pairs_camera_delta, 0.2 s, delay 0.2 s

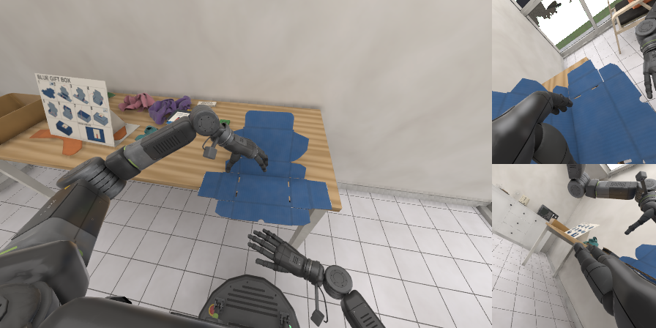R 67 333 583, -59 33 74, -66 -73 -20, 29, tips 55 104 74, 26 143 97, 4 153 102, -18 144 97, -40 123 85. L 2 18 572, 4 67 74, -100 6 -1, 96, tips 15 17 121, 21 -109 123, 4 -109 124, -12 -111 120, -28 -107 100. Base. Head 10 45. Camera 1358, -1 -67 -74

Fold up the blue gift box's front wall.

R: position x=+0 y=+0 z=+0 thumb thumb_x=+0 thumb_y=+0 thumb_z=+0 index index_x=+0 index_y=+0 index_z=+0 middle middle_x=+0 middle_y=+0 middle_z=+0 ring ring_x=+0 ring_y=+0 ring_z=+0 | L: position x=+5 y=+2 z=+8 rotation rx=-0.3 ry=+1.0 rz=+3.0 grip=-3 thumb thumb_x=+0 thumb_y=-12 thumb_z=+4 index index_x=+0 index_y=+10 index_z=+3 middle middle_x=+0 middle_y=+8 middle_z=+2 ring ring_x=+0 ring_y=+9 ring_z=+2 little little_x=+0 little_y=+7 little_z=+4 | base forward=+0 left=+0 turn_left=+0.0 | head pan=-0.1 tilt=-0.1
